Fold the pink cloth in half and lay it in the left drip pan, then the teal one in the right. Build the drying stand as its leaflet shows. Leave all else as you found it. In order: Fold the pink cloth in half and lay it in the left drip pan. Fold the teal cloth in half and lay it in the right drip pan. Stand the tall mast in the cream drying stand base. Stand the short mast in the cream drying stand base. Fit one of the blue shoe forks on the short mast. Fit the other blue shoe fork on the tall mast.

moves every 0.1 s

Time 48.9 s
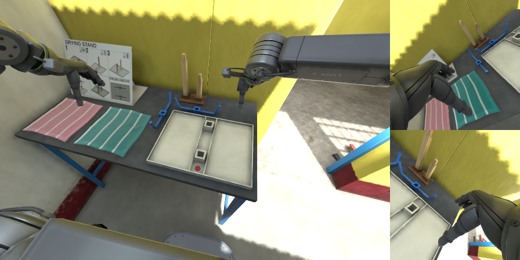C550 R537577357500600500520500598081t513490603i518589604m503590605r489590602l476588586e591521286 L421564347500600500480500402081t513510603i518411604m503410605r489410602l476412586e372549270

R501499499 L501499499
R501496499 L501496499
R501490499e499491501 L501489498e500489501
R501481498e500482501 L501480498e500480500
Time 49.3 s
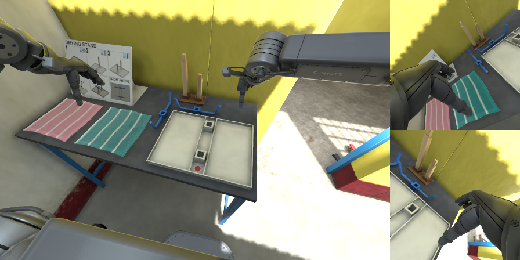C550 R537576357500600500520500598081t513490603i518589604m503590605r489590602l476588586e591521286 L421563347500600500480500402081t513510603i518411604m503410605r489410602l476412586e372550270

R501473498e500474501 L501472498e500472500
R501470498e500471501 L501470498e500469500
R501473499e499473501 L501473498e500472500
R501481499e499481501 L501481499
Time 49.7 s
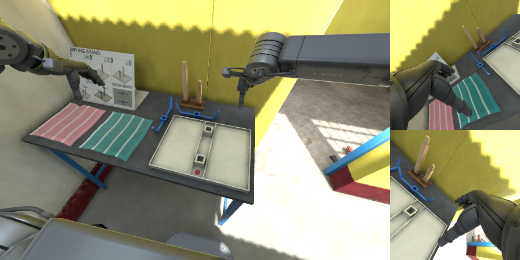C550 R537577357500600500520500598081t513490603i518589604m503590605r489590602l476588586e591522286 L421564347500600500480500402081t513510603i518411604m503410605r489410602l476412586e372550271

hold
hold
hold
hold
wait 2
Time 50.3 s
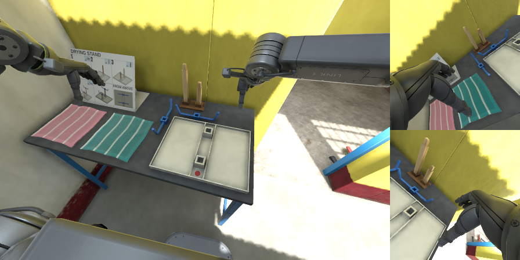C550 R537577357500600500520500598081t513490603i518589604m503590605r489590602l476588586e591521286 L421564347500600500480500402081t513510603i518411604m503410605r489410602l476412586e372549270

hold
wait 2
Re498501501 Le500495499
hold
hold
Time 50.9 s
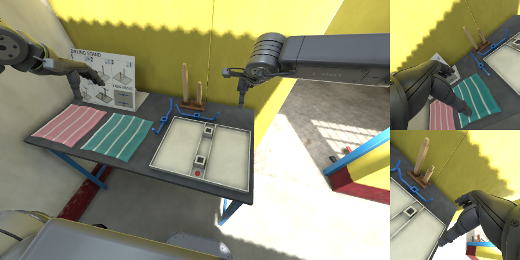C550 R537577357500600500520500598081t513490603i518589604m503590605r489590602l476588586e591521286 L421564347500600500480500402081t513510603i518411604m503410605r489410602l476412586e372549270

hold
hold
R489502494497502510500t500505501i500495501m500494500r500495500l500496502 L502496493498503499500t500495501i500505501m500506500r500506500l500504502
R477504490494504521500t500511501i500489501m500489500r500489500l500492504 L504493488496506497500t500489501i500511501m500511500r500511500l500508504e500500498
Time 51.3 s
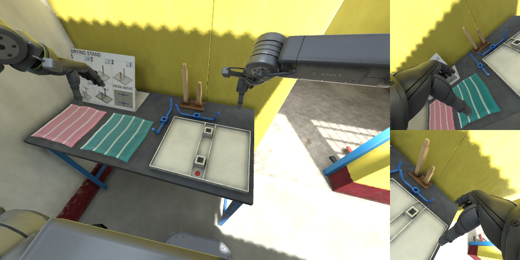C550 R535577357495600498521502598080t513493604i518585605m503586605r490586602l476585587e591521286 L421563346501600499479499402080t513507604i518415605m503414605r490414602l476415587e372548270

R465504486490506532500t500511501i500487501m500488500r500488500l500492504 L508488483495510494500t500489501i500513501m500512500r500512500l500508504e500500498
R458502483487508540500t500512500i500489500m500488500r500488500l500494503e506514501 L512484481495513491500t500488500i500511500m500512500r500512500l500506503e499495495
R455497483485510544500t500504500i500499500m500499500r500494500l501495502e511527501 L515480481496515490500t500496500i500501500m500501500r500506500l501505502e499495497
R455491483483512546500t501515500i500494500m500496500r500495500l501493502 L517477481497517488500t500485500i500506500m500504500r500505500l501507502e499496497
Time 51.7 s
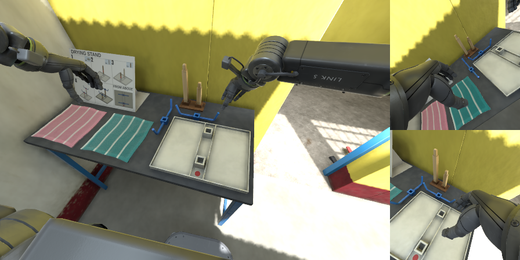C550 R521578352455589488524525594058t513505605i518575606m503576605r490574602l477577591e594526287 L425559341509599493466496406058t513495605i518425606m503424605r490427602l477423591e372548269

R458484486482514546500t500503500i500497500m500496500l500497501 L518475482499518487500t500497500i500503500m500504500l500503501e500498498
R462479488481515545500t500508500i500496500m500496500l500497500 L518474483500519487500t500492500i500504500m500504500l500503500e500498499
R467473492480515544500t501519496i500490499m500492499l500499500 L518475483501519487500t501481496i500510499m500508499l500501500
R472469494479516544500t500497500i500500499m500499500 L517476483501519487500t500503500i500500499m500501500
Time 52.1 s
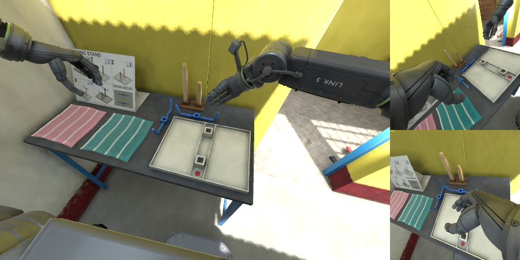C550 R507571348417554484519553583034t513521604i518565605m503568605r490571602l477573592e597535287 L431551335521597490447502415034t513479604i518435605m503432605r490429602l477427592e371548268

R478466498479516544500i500503500 L517477484502519486500i500497500
R484464501478517543500 L517478485503520486500
R490462505477517542500 L517479486503520486500
R496461508476517542500 L516479487504520487500
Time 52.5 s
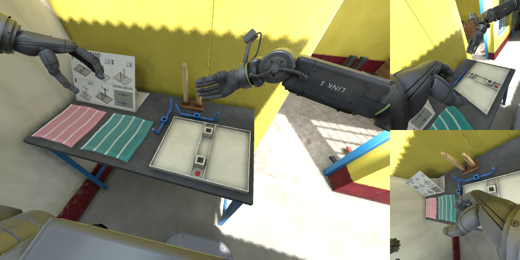C550 R501558350400508494502576565050t513508605i518571606m503570605r490571602l477573592e600543286 L436544331532594486431513429050t513492605i518429605m503430605r490429602l477427592e371547268

R502462512476518541500 L516480489504520487500
R508463514475518541500 L516482490505520487500
R514465517475518540500 L517484492505520487500
R520467519474517540500 L518485493506520488500
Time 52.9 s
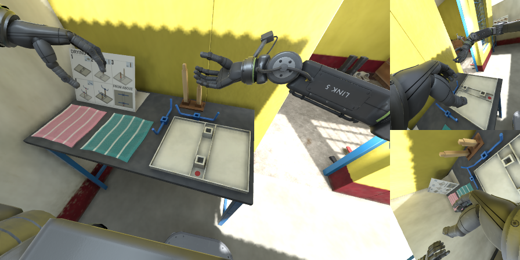C550 R503545355408465517476586545050t513508605i518571606m503570605r490571602l477573592e602549285 L441539328542589483420527446050t513492605i518429605m503430605r490429602l477427592e372546270

R526471522473517539500 L519486495506520488500
R530474523473517539500 L520488497506521488500
R535478524473517539500 L521490499506521488500
R539483525473517538500 L522492501506520489500
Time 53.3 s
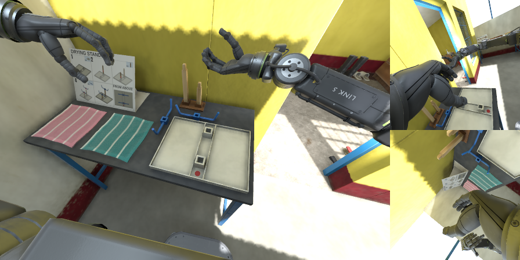C550 R513536364435440546446580527050t513508605i518571606m503570605r490571602l477573592e604552282 L447535327548585478414541468050t513492605i518429605m503430605r490429602l477427592e373543274

R543489525472517538500 L525494503506520489500e510483521
R545494524472517538500 L528496505506520490500e512482524
R548500523472517538500 L531498506507519491500e515490531
R550506522472517538500 L534501507507519493500e518496536
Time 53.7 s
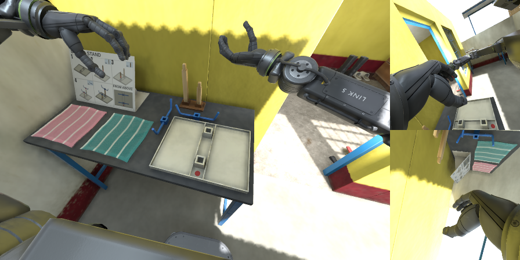C550 R529534373472439574421558518050t513508605i518571606m503570605r490571602l477573592e607552279 L456534329552581473415551490050t513492605i518429605m503430605r490429602l477427592e377539281

R551512520471518537500 L532503506506516495500e518499534
R549515518472517535500 L523503504
R536513511480512526500 L513501501503505499500
R521508505489507515500
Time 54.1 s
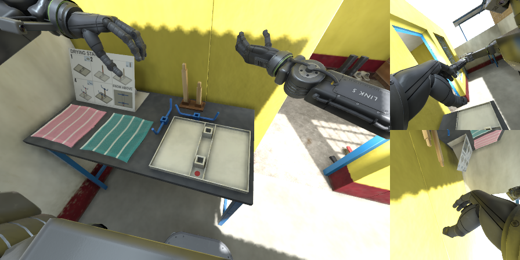C550 R543539379504457590408533520050t513508605i518571606m503571605r490571602l477573592e609550276 L463534330551581470416554502050t513492605i518429605m503430605r490429602l477427592e381538289

hold
R503500499
L500500499
hold
hold
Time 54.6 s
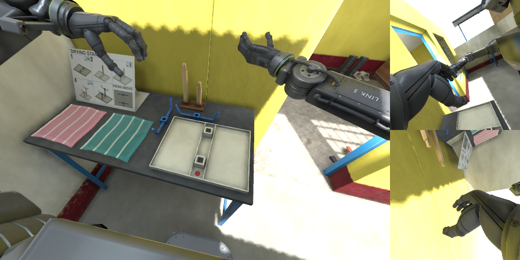C550 R545539379507459591407530521050t513508605i518571606m503571605r490571602l477573592e610550276 L463534330551581471416554503050t513492605i518429605m503430605r490429602l477427592e381538290

hold
R500498498 L501499497
R500498497
L501499497
hold
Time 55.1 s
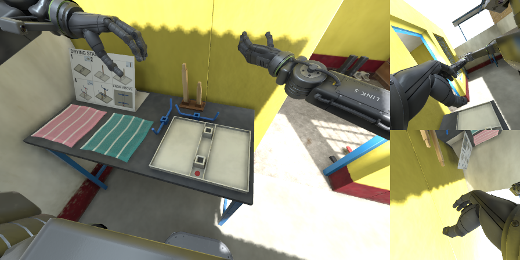C550 R545539379507459591407530521050t513508605i518571606m503571605r490571602l477573592e610550276 L463534330551581471416554503050t513492605i518429605m503430605r490429602l477427592e381538289

hold
hold
R509505502495503506500 L492499497500497500500
R518511505489506513500 L483500497501495499500
R530519506482510521500 L479501499502494499500e490501482
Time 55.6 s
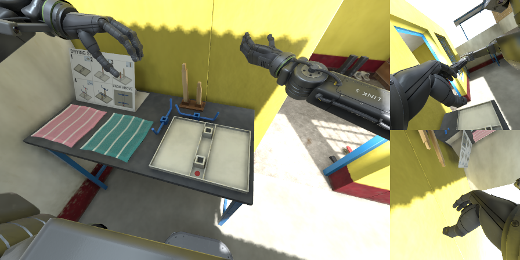C550 R548541380513466593406524522050t513508605i518571606m503571605r490571602l477573592e610550275 L460534329552581473416554500050t513492605i518429605m503430605r490429602l477427592e380539287

R537526506478513528500 L479502501502494500500e492500485
R541532503475515532500 L480503504502494500500e493500486
R542537501473516533500 L481503505501494500500e494501488
R541540497472517533500 L481504506501494499500e495501489
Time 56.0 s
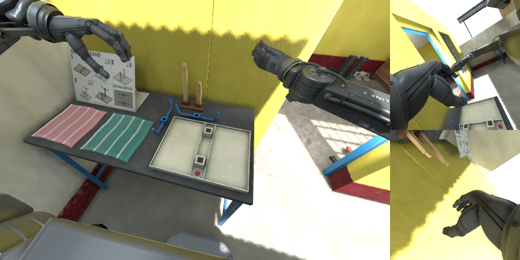C550 R561553382534500594406499534050t513508605i518571606m503571605r490571602l477573592e612550273 L454536331554581478416555495050t513492605i518429605m503430605r490429602l477427592e377539283

R538542493472517533500 L481504505501494499500e495502489
R535545489472517533500 L481505504501494499500e495503489
R532545485472517533500 L481505504501494499500
R529546481471518532500 L481505504501494499500
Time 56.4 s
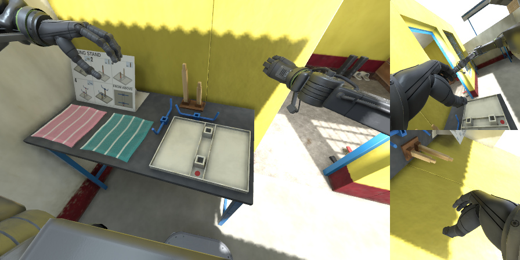C550 R573568378543541580418480554050t513508605i518571606m503570605r490571602l477573592e615549269 L448537334557580482418556490050t513492605i518429605m503430605r490429602l477427592e375540279

R525546477471518532500 L481506504501494499500
R522546472470518531500 L481506504501494499500
R518545468470518531500 L481507503501495498500
R514543464469518530500 L481507503501495498500
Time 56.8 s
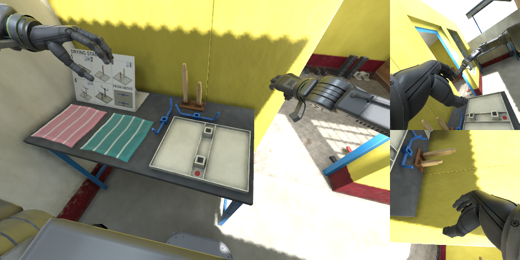C550 R579584369535577553439476576050t513508605i518571606m503570605r490571602l477573592e617549265 L442539335559579487420558486050t513492605i518429605m503430605r490429602l477427592e374543275

R510541462469518530500 L481508502501495498500
R507538458468518529500 L481509502501495498500
R504534457468517528500 L481509502501495498500
R502528459471515524500 L484508502500495498500
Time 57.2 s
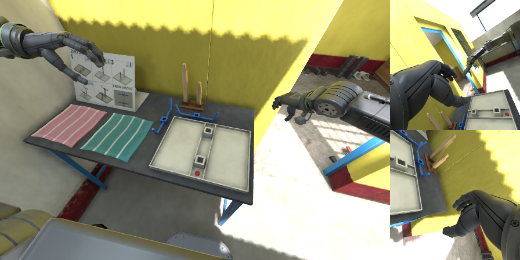C550 R581597355514597518462488592050t513508605i518571606m503570605r490571602l477573592e619550261 L436542337562578491422560482050t513492605i518429605m503430605r490429602l477427592e372546272

R500521465476512520500 L487506501500496498500
R499512476484508513500 L492504500
R499506486
hold
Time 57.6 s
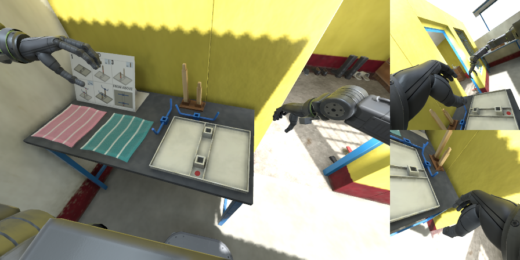C550 R580601347501600501471500596050t513508605i518571606m503571605r490571602l477573592e620551258 L433544337563577492423561480050t513492605i518429605m503430605r490429602l477427592e372548270

R500500497
hold
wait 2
L499500499
L496502499500499499500
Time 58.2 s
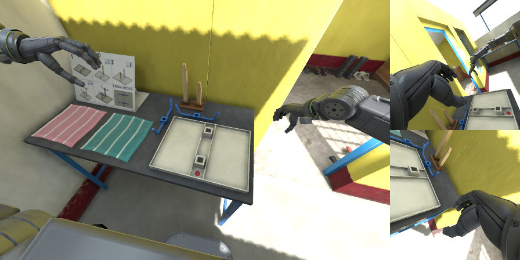C550 R580601347500600500471500596050t513508605i518571606m503571605r490571602l477573592e620551258 L433544337563577492423561480050t513492605i518429605m503430605r490429602l477427592e372548270

L492505500500497498500
L486510501501496498500
L481514501501495497500
L477520502501494495500
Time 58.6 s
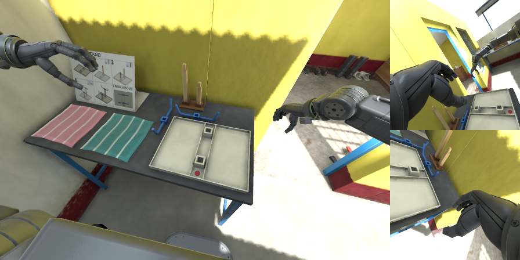C550 R580601347500600500471500596050t513508605i518571606m503571605r490571602l477573592e620551258 L429547338565576495426563477050t513492605i518429605m503430605r490429602l477427592e371551268

L476525502500493494500
L476532503500493492500e500526487
L478538504500493491500e503542492
L484545505500495489500e507550496
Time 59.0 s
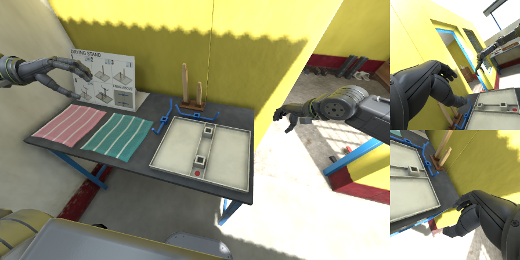C550 R580601347500600500471500596050t513508605i518571606m503571605r490571602l477573592e620551258 L421556340571570500433568471050t513492605i518429605m503430605r490429602l477427592e371558264

L495552507499497487500e511553502
L509557510499500486500e516553508
L525559512499503486500e521554516
L544558514500507485500e528554525
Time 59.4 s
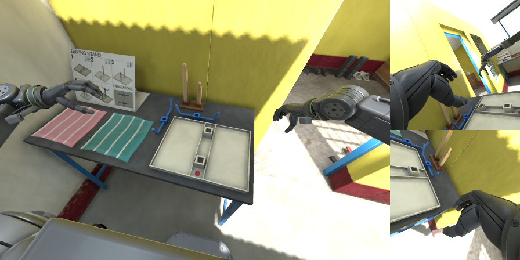C550 R580601347500600500471500596050t513508605i518571606m503571605r490571602l477573592e620551258 L422573343581559501444577469050t513492605i518429605m503430605r490429602l477427592e375575265

L564554516502512486500e535552535
L584547516503517487500e542547546
R501500499 L603537514505521489500e549540555
L618526508508525491500e556530562
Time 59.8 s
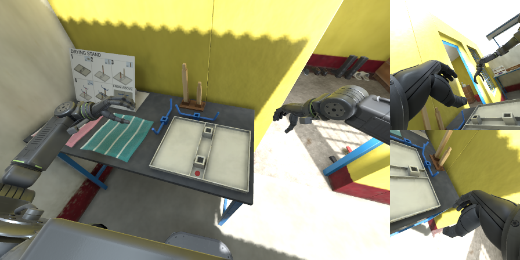C550 R580601347500600500471500596050t513508605i518571606m503571605r490571602l477573592e620551258 L445588347588545488453586479050t513492605i518429605m503430605r490429602l477427592e387591277

L629515500511529495500e561517567
L634504490514532498500e566503571
L632497479517534503500e568489571
L625494469520534507500e568475568
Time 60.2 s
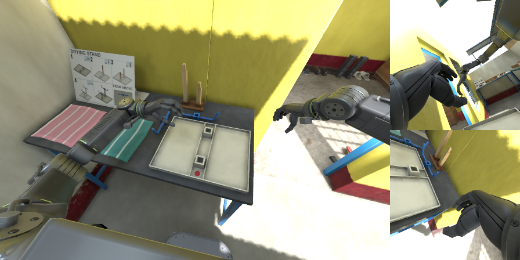C550 R580602347500600500471500596050t513508605i518571606m503571605r490571602l477573592e620551257 L486592345582544465455589506050t513492605i518429605m503430605r490429602l477427592e407595298

L614495461523534511500e568463563
L599498457526534514500e567452557
L581503457529532516500e564444549
L564508461530530518500e561439540
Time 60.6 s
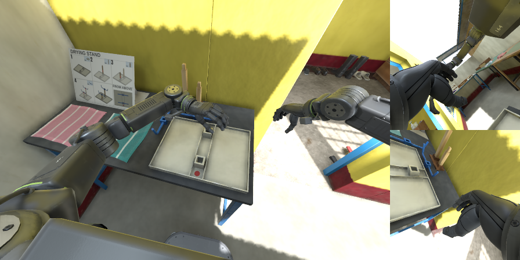C550 R580602347500600500471500596050t513508605i518571606m503571605r490571602l477573592e620551257 L518592332559564452454576546050t513492605i518429605m503430605r490429602l477427592e428582317

L546513469531527520500e555436530
L531515478531524521500e551436522
L518516489531521521500e545437514
L508515498529518520500e541443508
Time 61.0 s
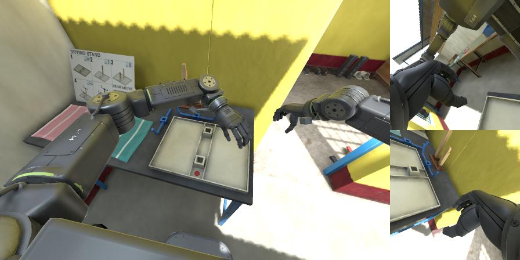C550 R580602347500600500471500596050t513508605i518571606m503571605r490571602l477573592e620551257 L530597324530589465459545579050t513492605i518429605m503430605r490429602l477427592e445562325

L500512505527515519500e535448503
L495508510524512517500e530452499
L492505513521510515500e526459497
L492502513517508512500e522468496
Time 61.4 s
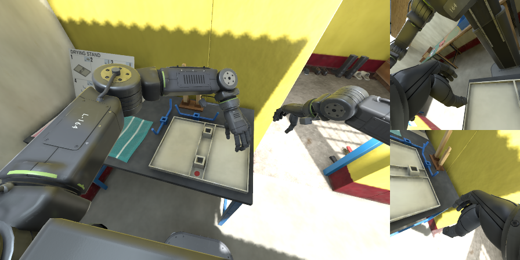C550 R580602347500600500471500596050t513508605i518571606m503571605r490571602l477573592e620551257 L530601327509599488467514593050t513492605i518429605m503430605r490429602l477427592e455547326

L493500511513505509500e515477496
L494500508509503506500e510485497
hold
hold
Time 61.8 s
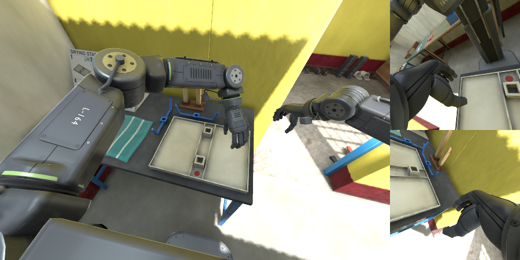C550 R580602347500600500471500596050t513508605i518571606m503571605r490571602l477573592e620551257 L528602331500600499470501596050t513492605i518429605m503430605r490429602l477427592e458540325

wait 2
L499499499
hold
L498499499
hold
L497499500
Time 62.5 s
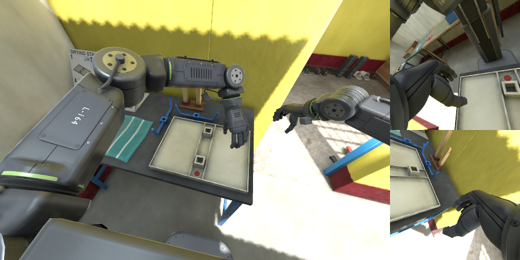C550 R580602347500600500471500596050t513508605i518571606m503571605r490571602l477573592e620551257 L528602331500600500471500596050t513492605i518429605m503430605r490429602l477427592e458540325

hold
hold
L499499499
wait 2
B501501502
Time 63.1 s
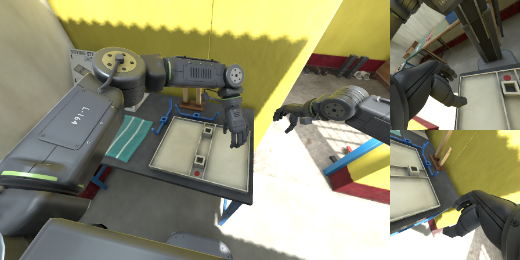C550 R580602347500600500471500596050t513508605i518571606m503571605r490571602l477573592e620551257 L527602331500600500471500596050t513492605i518429605m503430605r490429602l477427592e458540325

B504506507
B509513515
B515521523
B520528532
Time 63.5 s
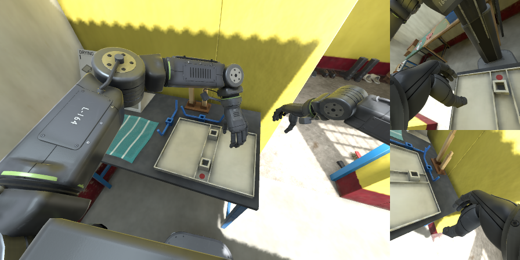C550 R579602348500600500471500596050t513508605i518571606m503571605r490571602l477573592e618551259 L527602332500600500471500596050t513492605i518429605m503430605r490429602l477427592e457540326

B524535539
B528541546
B531546551
B533550556
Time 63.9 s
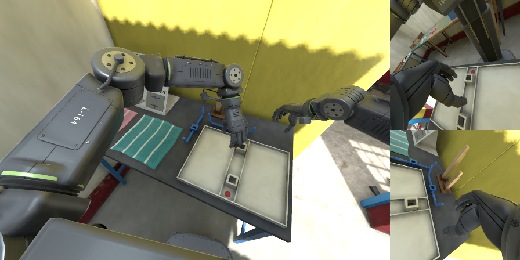C550 R579602347500600500471500596050t513508605i518571606m503571605r490571602l477573592e619551258 L527602332500600500471500596050t513492605i518429605m503430605r490429602l477427592e457540325

B535554560
B537557563
B538558564
B538558564
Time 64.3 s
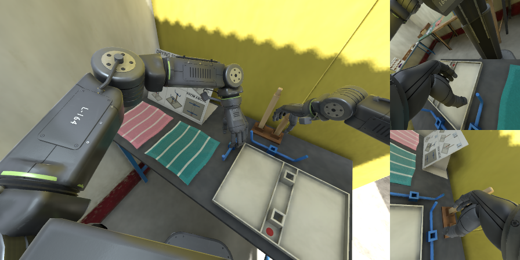C550 R579602347500600500471500596050t513508605i518571606m503571605r490571602l477573592e619551257 L527602331500600500470500596050t513492605i518429605m503430605r490429602l477427592e457540324

B537557564
B536555562
B534552558
B532549554
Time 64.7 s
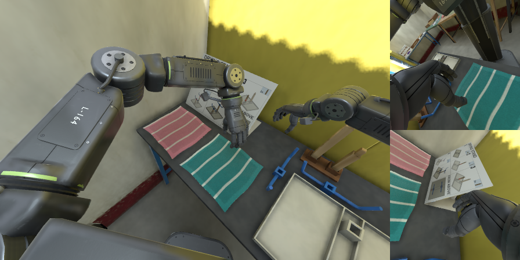C550 R580602346500600500471500596050t513508605i518571606m503571605r490571602l477573592e620551256 L527602331500600500471500596050t513492605i518429605m503430605r490429602l477427592e458540324

B530544549
B526538543
B522532536
B517525529
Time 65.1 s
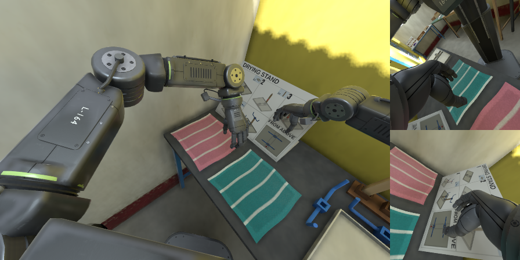C550 R580602346500600500471500596050t513508605i518571606m503571605r490571602l477573592e621551256 L528602331500600500471500596050t513492605i518429605m503430605r490429602l477427592e459540323

B513518521
B508511512
hold
hold
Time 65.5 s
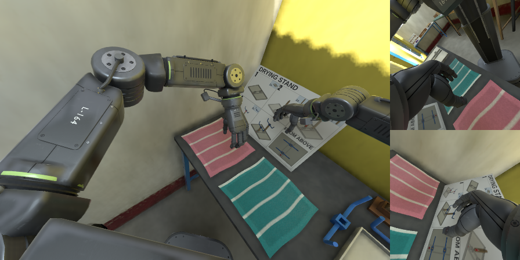C550 R580602346500600500471500596050t513508605i518571606m503571605r490571602l477573592e621551256 L528602331500600500471500596050t513492605i518429605m503430605r490429602l477427592e459540324

hold
hold
hold
hold
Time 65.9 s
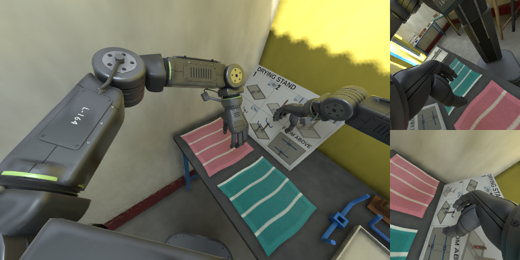C550 R580602347500600500471500596050t513508605i518571606m503571605r490571602l477573592e619551258 L527602331500600500471500596050t513492605i518429605m503430605r490429602l477427592e458540325

hold
hold
R492497505500498500500 L493501502500498500500
R483498512500497500500 L485504506500497500500
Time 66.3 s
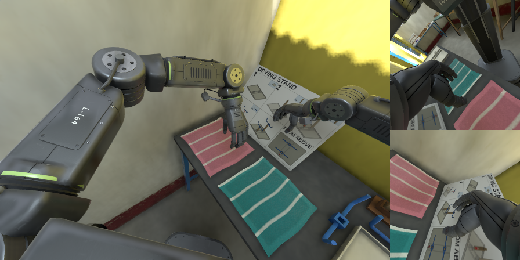C550 R580602347500600500471500596050t513508605i518571606m503571605r490571602l477573592e619551258 L527602331500600500470500595050t513492605i518429605m503430605r490429602l477427592e458540325

R472507522500495500500 L475513511500495500500
R464518528500493500500 L469523514500493500500
R459529532500492500500 L466532516500492500500e475516503
R457536534501491500500 L465538516500491500500e475518502
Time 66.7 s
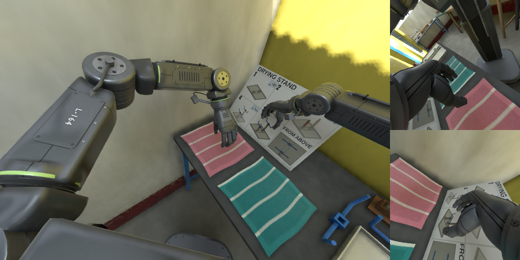C550 R570606355500600499464501593050t513508605i518571606m503571605r490571602l477573592e614553268 L519608336500600500464500593050t513492605i518429605m503430605r490429602l477427592e451543326

R457542534501491500500 L465541516500491500500e477519501
R458544533501491500500 L466542515500491500500
R460547531501491500500 L468543515501491500500
R465548527501491500500e459527533 L471543513501492500500
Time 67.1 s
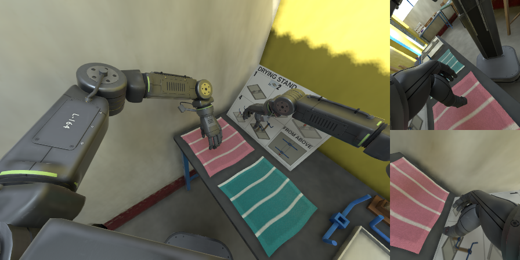C550 R558619366500600499455501589050t513508605i518571606m503571605r490571602l477573592e603560281 L509621341500600500455500589050t513492605i518429605m503430605r490429602l477427592e443549326

R474549519501493500500e464527525 L479544509501494500500
R484549511 L487544505500496500500
R492548504 L494544501
R497545500501499500500 L497543499e513528497
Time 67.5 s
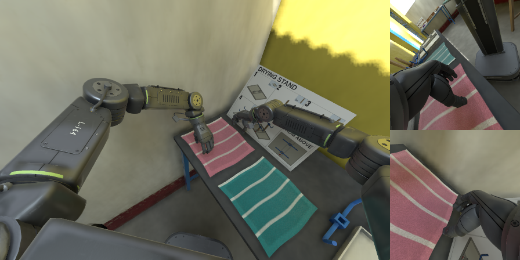C550 R551635371500600499450500587050t513508605i518571606m503571605r490571602l477573592e594569287 L504635344500600500450500586050t513492605i518429605m503430605r490429602l477427592e442558325

R499535499 L499534499
R500525499 L499525499
R499517499 L499517499
R499513499 L499513499
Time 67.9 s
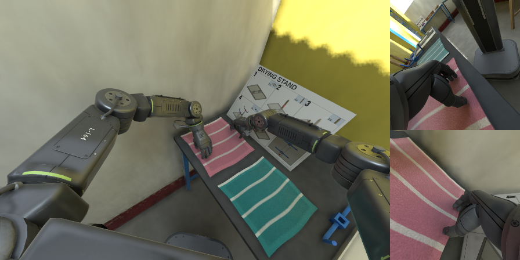C550 R551645372500600500449500586050t513508605i518571606m503571605r490571602l477573592e591574288 L503645344500600500450500586050t513492605i518429605m503430605r490429602l477427592e445564325

R500509498 L500508498
L500504499
hold
hold
